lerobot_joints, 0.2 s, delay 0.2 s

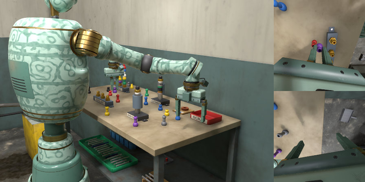R joints 73 15 92 93 73 117 33, 262 -636 942, 0 0 -100, 0 -100 0, 110. L joints 84 6 -93 92 110 -104 0, 407 -41 949, 1 0 -100, -87 49 -1, 18. Torso joints 368. Base. Camera -742 -1181 1347, 74 62 -25, 64 -77 -1
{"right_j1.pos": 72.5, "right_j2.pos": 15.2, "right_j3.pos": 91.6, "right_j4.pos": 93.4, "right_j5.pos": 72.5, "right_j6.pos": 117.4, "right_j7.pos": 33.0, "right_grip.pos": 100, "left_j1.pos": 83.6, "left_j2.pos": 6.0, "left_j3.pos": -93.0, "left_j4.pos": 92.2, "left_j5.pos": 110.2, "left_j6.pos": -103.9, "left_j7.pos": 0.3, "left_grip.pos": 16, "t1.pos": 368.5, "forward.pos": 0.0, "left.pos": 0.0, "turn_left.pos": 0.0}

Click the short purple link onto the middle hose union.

{"right_j1.pos": 72.5, "right_j2.pos": 15.3, "right_j3.pos": 91.6, "right_j4.pos": 93.3, "right_j5.pos": 72.6, "right_j6.pos": 117.4, "right_j7.pos": 33.0, "right_grip.pos": 100, "left_j1.pos": 85.6, "left_j2.pos": 17.3, "left_j3.pos": -92.8, "left_j4.pos": 110.0, "left_j5.pos": 113.3, "left_j6.pos": -106.8, "left_j7.pos": -6.7, "left_grip.pos": 0, "t1.pos": 368.4, "forward.pos": 0.0, "left.pos": 0.0, "turn_left.pos": 0.0}
